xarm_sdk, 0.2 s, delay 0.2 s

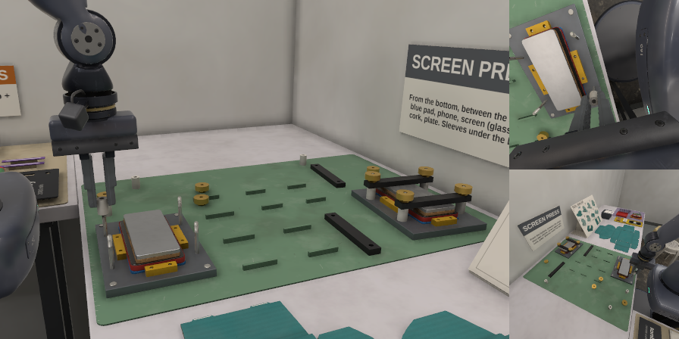R 267 17 76, 1 0 -100, -100 1 -1, 14. Base. Camera 236 -635 320, 37 88 -31, 92 -38 1
arm.set_servo_cartesian([266.8, 17.5, 76.0, -179.7, 0.0, -90.8])
arm.set_gripper_position(111)
base.move(0.0, 0.0, 0.0)

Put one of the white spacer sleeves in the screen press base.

arm.set_servo_cartesian([267.9, 17.3, 39.8, -179.8, 0.1, -90.8])
arm.set_gripper_position(93)
base.move(-0.1, -0.2, 0.0)
